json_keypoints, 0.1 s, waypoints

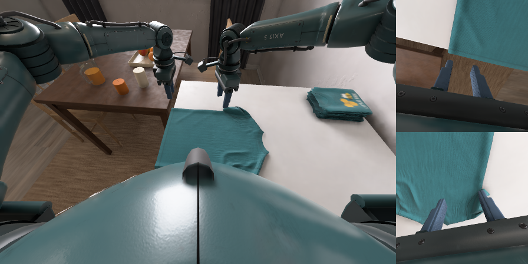R 526 -98 920, -1 -1 -100, 98 22 -1, 60. L 575 116 911, 0 1 -100, -100 8 1, 34. Base. Head 0 54. Camera 102 0 1285, 58 0 -81, 0 -100 0
{"right": {"points": [526.3, -97.2, 1040.2, 486.5, -106.7, 920.5, 564.6, -89.0, 919.9]}, "left": {"points": [575.1, 115.4, 1031.1, 547.5, 118.3, 911.3, 601.5, 114.2, 911.0]}, "base": [0.0, 0.0, 0.000], "head": [0.001, 0.948]}

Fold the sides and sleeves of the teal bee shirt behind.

{"right": {"points": [533.2, -108.5, 1033.9, 495.8, -117.9, 914.1, 570.0, -101.1, 913.8]}, "left": {"points": [577.7, 114.9, 1023.6, 550.1, 117.9, 903.7, 604.1, 113.7, 903.5]}, "base": [0.3, -0.1, 0.000], "head": [0.002, 0.941]}
